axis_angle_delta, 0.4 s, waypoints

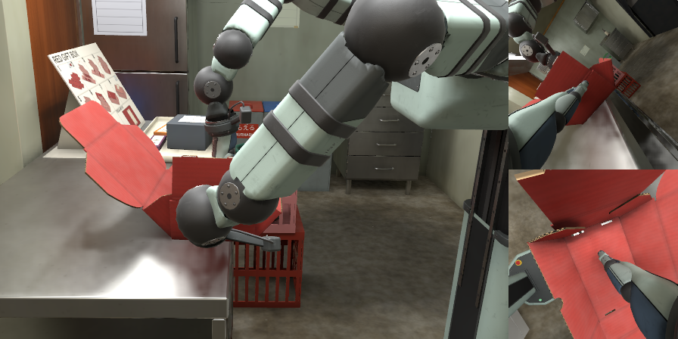R 402 -1 917, -74 -19 -65, 63 15 -76, 25, tips 46 87 62, 22 121 82, 4 128 85, -15 122 82. L 460 200 876, 2 -36 -93, -3 93 -36, 27, tips 47 -87 62, 22 -120 82, 2 -134 79, -15 -122 82. Base. Camera 426 907 1244, -3 -95 -31, -100 2 2

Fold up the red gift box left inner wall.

right position: -0.2 0.0 -0.5; rotation: -0.16 0.98 0.08 3.1; gripper: 2.8; thumb: 0.0 0.0 0.1; index: 0.0 0.0 0.0; middle: 0.0 0.6 -0.8; ring: 0.0 -0.1 0.0
left position: 0.1 8.8 1.0; rotation: 0.96 0.17 0.22 4.2; gripper: 2.3; thumb: 0.0 0.0 0.0; index: 0.0 0.0 0.0; middle: 0.3 0.8 1.0; ring: -0.1 0.0 0.0
base: 0.0 0.0 0.0
